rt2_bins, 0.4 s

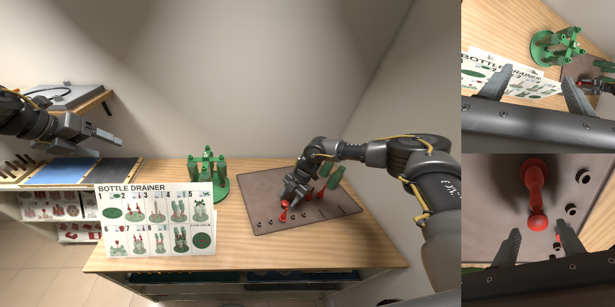R 516 -344 71, -9 22 -97, -93 -38 0, 56. L 536 286 434, 44 -37 -82, -1 -91 41, 76. Base. Head -9 40. Camera 134 -12 713, 75 -12 -65, -15 -99 0

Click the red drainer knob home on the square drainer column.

0 128 129 125 128 128 128 126 128 128 128 128 128 128 78 128 128 128 128 128
